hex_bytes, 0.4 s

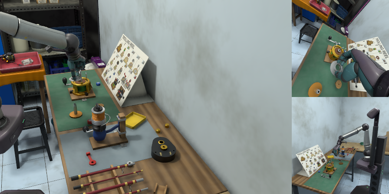R -337 617 1328, 0 100 -1, -7 1 100, 26, tips 15 25 124, 24 67 126, 6 66 125, -10 43 56, -22 41 51. Base. Camera 794, 1 48 88, 100 -3 0

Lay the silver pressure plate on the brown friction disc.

827D0E67F7FA801A8AE24800800800800800800800800800800800800800800800800800800
